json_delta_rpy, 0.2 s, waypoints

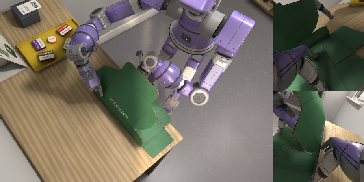R 483 -240 78, -21 -5 -98, 41 90 -13, 73, tips 15 -12 123, 15 108 123, 6 44 75, -10 40 66. L 369 -110 19, -3 1 -100, -96 26 3, 96, tips 15 12 123, 21 -106 124, 4 -107 125, -13 -107 122. Base. Camera 998 166 1201, -47 -17 -87, -54 83 13

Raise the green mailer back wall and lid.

{"right": {"position": {"x": 4.9, "y": -1.5, "z": -2.0}, "rotation": {"roll": 0.1, "pitch": 0.4, "yaw": 0.0}, "thumb": {"thumb_x": 0.1, "thumb_y": -0.1, "thumb_z": 0.4}, "index": {"index_x": 0.4, "index_y": 3.3, "index_z": -2.0}, "middle": {"middle_x": 0.0, "middle_y": 0.0, "middle_z": 0.1}, "ring": {"ring_x": 0.0, "ring_y": 0.0, "ring_z": -0.3}}, "left": {"position": {"x": 0.2, "y": 1.0, "z": -9.7}, "rotation": {"roll": 0.6, "pitch": 2.5, "yaw": -0.3}, "thumb": {"thumb_x": 0.2, "thumb_y": -0.3, "thumb_z": -0.1}, "index": {"index_x": -0.1, "index_y": -0.3, "index_z": 0.7}, "middle": {"middle_x": 1.1, "middle_y": -8.6, "middle_z": -0.2}, "ring": {"ring_x": 0.0, "ring_y": 0.4, "ring_z": 0.0}}, "base": {"forward": -0.1, "left": -0.1, "turn_left": 0.0}}
